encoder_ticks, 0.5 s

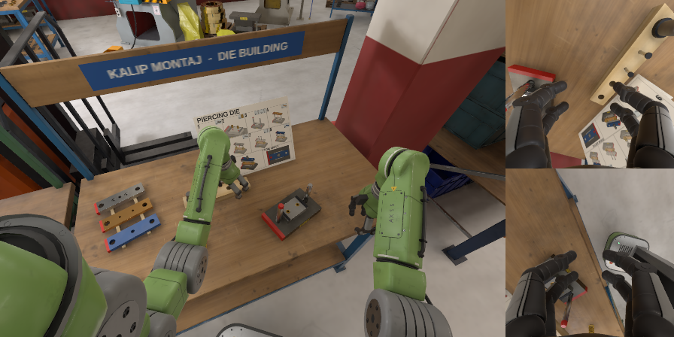R joints 3 -17 88 38 127 139 -72, 503 -221 188, 0 0 -100, -96 -27 0, 37, tips 18 -26 146, 18 27 147, -18 27 147, -18 -27 147. L joints 4 -3 49 71 57 -137 -64, 548 211 156, 16 -8 -98, 41 91 0, 68, tips 19 42 147, 18 -42 147, -18 -42 147, -18 42 147. Torso joints 833. Base. Camera 108 19 816, 62 16 -76, 25 -97 0
2085,1852,3047,2481,3487,3635,1224,37,18,-26,146,18,27,147,-18,27,147,-18,-27,147,2097,2017,2601,2851,2698,488,1314,68,19,42,147,18,-42,147,-18,-42,147,-18,42,147,833,0,0,2048

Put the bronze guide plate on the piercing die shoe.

2084,1852,3047,2481,3487,3634,1225,37,18,-27,146,18,27,146,-18,27,147,-18,-27,147,2276,2004,2580,2858,2732,448,1112,68,19,42,147,18,-42,147,-18,-42,147,-18,42,147,833,0,0,2048
